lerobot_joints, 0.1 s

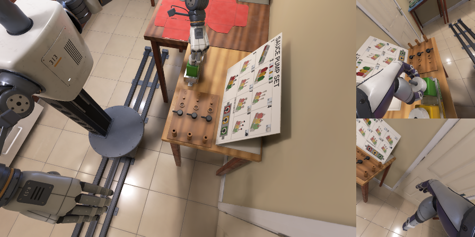R joints 17 111 13 114 105 -74 28, 430 -396 1194, 0 0 -100, 100 0 0, 96, tips 15 -12 123, 21 106 124, 4 106 125, -13 107 122, -28 104 102. L joints 97 55 -96 90 118 -60 -39, 571 217 987, -3 -2 -100, -37 93 -1, 36, tips 15 -19 124, 24 -70 126, 6 -70 125, -10 -43 56, -22 -42 51. Torso joints 655. Base. Camera 656 -356 1626, -12 38 -92, 97 23 -3
{"right_j1.pos": 16.6, "right_j2.pos": 111.3, "right_j3.pos": 13.1, "right_j4.pos": 114.0, "right_j5.pos": 105.3, "right_j6.pos": -74.4, "right_j7.pos": 28.1, "right_grip.pos": 100, "right_thumb_x.pos": 15.0, "right_thumb_y.pos": -12.1, "right_thumb_z.pos": 123.1, "right_index_x.pos": 21.1, "right_index_y.pos": 105.7, "right_index_z.pos": 124.2, "right_middle_x.pos": 4.0, "right_middle_y.pos": 106.3, "right_middle_z.pos": 125.3, "right_ring_x.pos": -12.5, "right_ring_y.pos": 106.7, "right_ring_z.pos": 121.6, "right_little_x.pos": -28.1, "right_little_y.pos": 104.4, "right_little_z.pos": 102.2, "left_j1.pos": 97.1, "left_j2.pos": 54.9, "left_j3.pos": -95.9, "left_j4.pos": 90.4, "left_j5.pos": 118.3, "left_j6.pos": -60.4, "left_j7.pos": -38.8, "left_grip.pos": 38, "left_thumb_x.pos": 14.9, "left_thumb_y.pos": -19.1, "left_thumb_z.pos": 124.3, "left_index_x.pos": 24.4, "left_index_y.pos": -69.9, "left_index_z.pos": 125.6, "left_middle_x.pos": 6.1, "left_middle_y.pos": -70.3, "left_middle_z.pos": 125.3, "left_ring_x.pos": -9.8, "left_ring_y.pos": -42.5, "left_ring_z.pos": 56.0, "left_little_x.pos": -21.9, "left_little_y.pos": -41.8, "left_little_z.pos": 51.3, "t1.pos": 654.9, "forward.pos": 0.0, "left.pos": 0.0, "turn_left.pos": 0.0}

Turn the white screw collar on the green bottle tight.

{"right_j1.pos": 16.5, "right_j2.pos": 111.3, "right_j3.pos": 13.1, "right_j4.pos": 113.9, "right_j5.pos": 105.3, "right_j6.pos": -74.4, "right_j7.pos": 28.1, "right_grip.pos": 100, "right_thumb_x.pos": 14.9, "right_thumb_y.pos": -12.0, "right_thumb_z.pos": 123.1, "right_index_x.pos": 21.1, "right_index_y.pos": 105.6, "right_index_z.pos": 124.3, "right_middle_x.pos": 3.9, "right_middle_y.pos": 106.3, "right_middle_z.pos": 125.3, "right_ring_x.pos": -12.6, "right_ring_y.pos": 106.7, "right_ring_z.pos": 121.6, "right_little_x.pos": -28.2, "right_little_y.pos": 104.3, "right_little_z.pos": 102.2, "left_j1.pos": 92.6, "left_j2.pos": 46.1, "left_j3.pos": -90.1, "left_j4.pos": 75.3, "left_j5.pos": 127.1, "left_j6.pos": -80.9, "left_j7.pos": -70.5, "left_grip.pos": 22, "left_thumb_x.pos": 14.9, "left_thumb_y.pos": -36.1, "left_thumb_z.pos": 120.8, "left_index_x.pos": 23.1, "left_index_y.pos": -60.6, "left_index_z.pos": 123.4, "left_middle_x.pos": 6.1, "left_middle_y.pos": -62.8, "left_middle_z.pos": 122.8, "left_ring_x.pos": -9.9, "left_ring_y.pos": -42.4, "left_ring_z.pos": 56.0, "left_little_x.pos": -21.6, "left_little_y.pos": -41.8, "left_little_z.pos": 51.3, "t1.pos": 654.9, "forward.pos": 0.0, "left.pos": 0.0, "turn_left.pos": 0.0}
